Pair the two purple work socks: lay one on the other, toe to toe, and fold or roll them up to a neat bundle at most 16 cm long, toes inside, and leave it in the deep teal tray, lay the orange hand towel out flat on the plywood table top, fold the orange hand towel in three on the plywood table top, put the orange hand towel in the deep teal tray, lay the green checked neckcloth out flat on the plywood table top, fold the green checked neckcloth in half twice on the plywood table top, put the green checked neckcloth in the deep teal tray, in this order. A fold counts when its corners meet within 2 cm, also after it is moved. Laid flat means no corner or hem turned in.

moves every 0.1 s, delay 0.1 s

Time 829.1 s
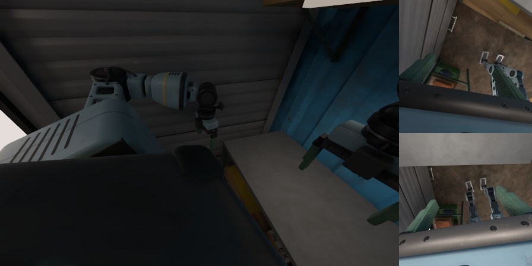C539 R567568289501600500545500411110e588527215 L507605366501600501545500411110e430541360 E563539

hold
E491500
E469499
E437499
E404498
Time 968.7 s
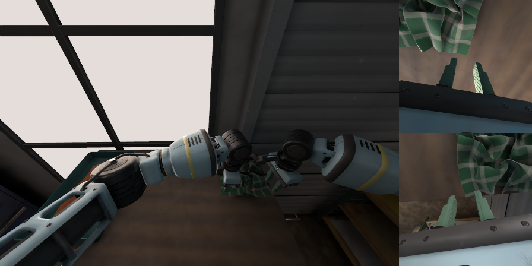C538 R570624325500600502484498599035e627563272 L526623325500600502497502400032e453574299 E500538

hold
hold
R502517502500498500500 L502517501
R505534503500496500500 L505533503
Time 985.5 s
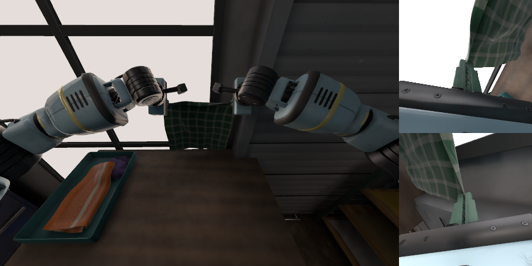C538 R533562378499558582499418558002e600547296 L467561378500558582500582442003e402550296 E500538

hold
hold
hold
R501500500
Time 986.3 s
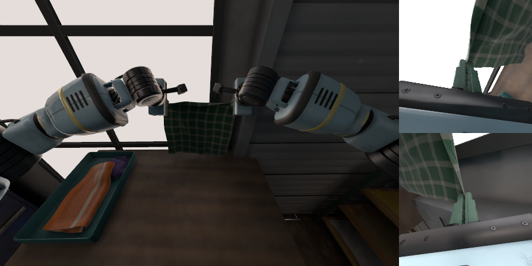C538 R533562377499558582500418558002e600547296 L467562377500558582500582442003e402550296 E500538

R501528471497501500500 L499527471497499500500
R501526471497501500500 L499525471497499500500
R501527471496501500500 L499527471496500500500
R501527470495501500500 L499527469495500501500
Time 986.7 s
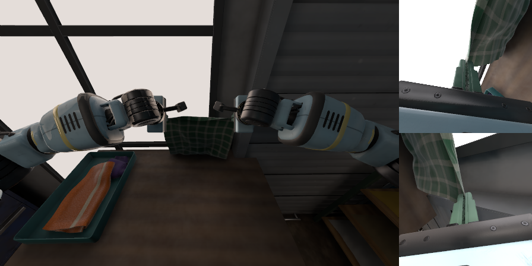C538 R533574365499561579500421561002e605552293 L467573365500561579501579439003e397554294 E500538

R501528468494500500500e509508494 L500528466494499501500
R501530464493500500500e508508494 L500529464494499500500
R501531463493500500500 L499530463493500500500
R500531462493500499500 L499531462493500500500
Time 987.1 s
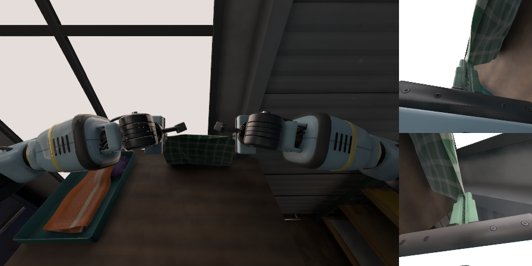C538 R534586351499567574500426567002e609556291 L467585351500567574500574433003e393560291 E500538

R501531463492501499500 L499531463492500500500
R501532463491501500500 L500531463491499501500e497511496
R500532463490500500500 L500531463490499501500e498510496
R500533464489500500500 L500532463490500500500e497513495
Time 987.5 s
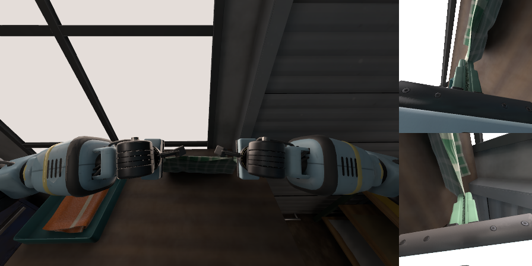C538 R534599335499575566500434575002e611563288 L467598335500575566500566425003e391566289 E500538

R500533466488500500500 L499532466489500500500e497514495
R500532468488500499500 L499532468487500500500
R501531470486500499500 L500531470486500500500
R500533471484500500500 L500533471484500501500
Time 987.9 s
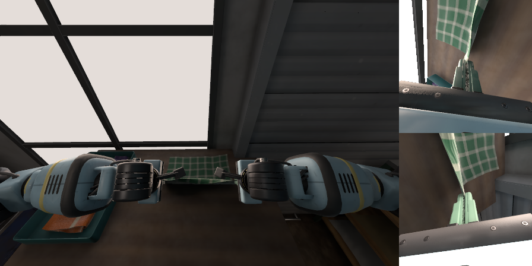C538 R534612321499585552500448585002e612568286 L467612321500585552501552415003e390571286 E500538

R500534472483500500500e500511496 L500534472483500501500
R500534473483500500500 L500534472483500500500
R500529476485500500500 L500530475485499500500
R500525479487500500500 L499525479487499500500
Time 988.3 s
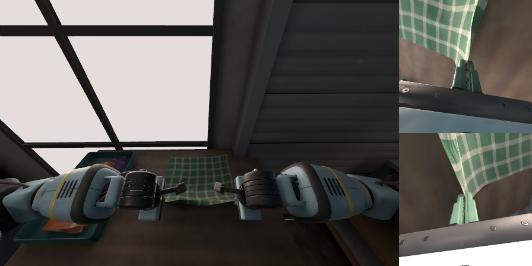C538 R533627309499595530500470595002e612574285 L467626309500595531500531405003e390578284 E500538

R501521482491500500500 L500520482490500500500
R500518485493500500500 L500518485493500500500
R500516486494501500500 L500517486495500500500
R500515487495501500511 L500515487496500500511
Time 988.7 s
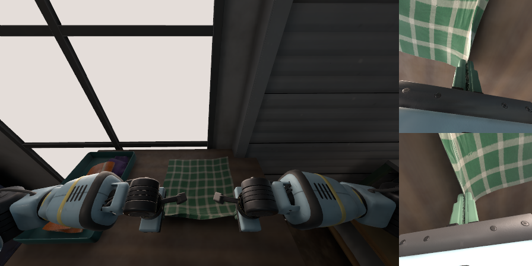C538 R533636302499598517500483598002e611579283 L467635302500598518501518402003e391582282 E500538

R500509491 L499509491497500500500
R500503497
hold
hold
R500500500
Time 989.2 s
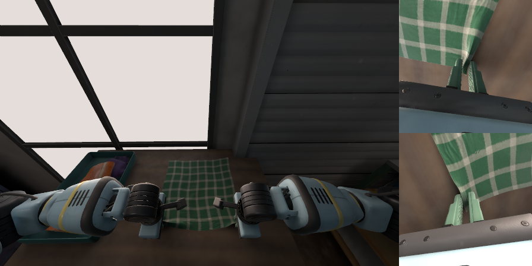C538 R534639299499599514500486599013e611581282 L467638299500599514501514401014e390584281 E500538

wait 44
R500499500499500500510 L500499500499500500510
R500492498496499500500 L500492499496500500500
R500487498492499500496 L501487498492500500491
R500492503491500500500 L500493502491500500486
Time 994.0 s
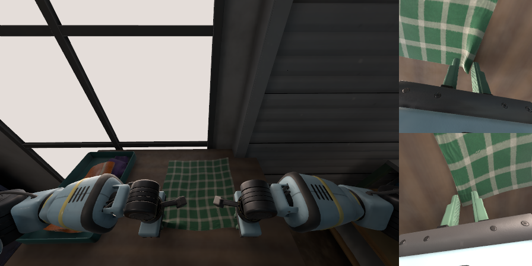C538 R534637298499599510500490599023e611580282 L467636298500599510501510401023e390584281 E500538

R500502508492500500500 L500502507492500500500
R500510505495500500500 L500510505495500500500
R499513500 L500513501498500500497
R500515497 L500515498e500503498
